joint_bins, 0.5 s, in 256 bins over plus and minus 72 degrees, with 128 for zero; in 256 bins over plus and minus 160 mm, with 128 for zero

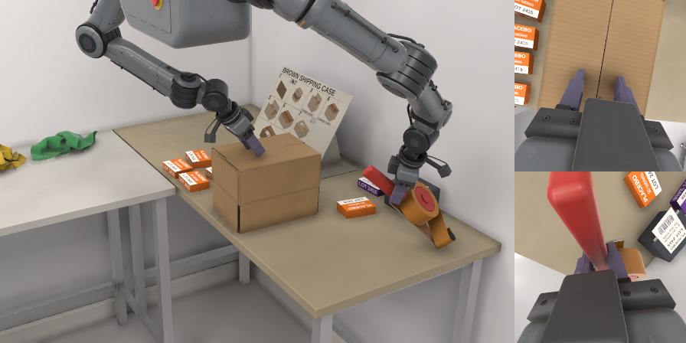R joints 54 27 -91 58 -45 1 -24, 517 -147 158, 5 37 -93, 65 69 31, 26. L joints -21 43 -46 118 28 -48 33, 303 212 211, 57 -3 -82, -5 -100 0, 50. Torso joints 776. Base. Camera -678 -1369 972, 48 77 -41, 85 -53 1

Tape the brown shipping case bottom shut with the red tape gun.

123 138 141 141 126 137 156 1 128 128 128 128 128 128 128 137 128 128 128 128
